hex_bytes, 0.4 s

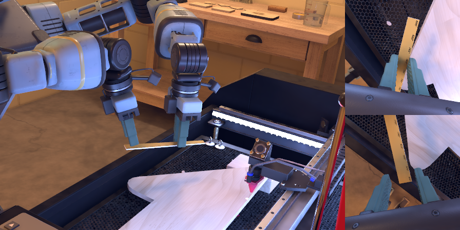R -55 488 1032, 26 96 10, 32 1 -95, 40. L 64 508 1073, 0 100 -1, 33 -1 -94, 17. Camera 1386, 3 38 92, 100 -9 0

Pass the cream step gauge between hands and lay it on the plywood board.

7F68058BD800800800A40800800800800800800FFF
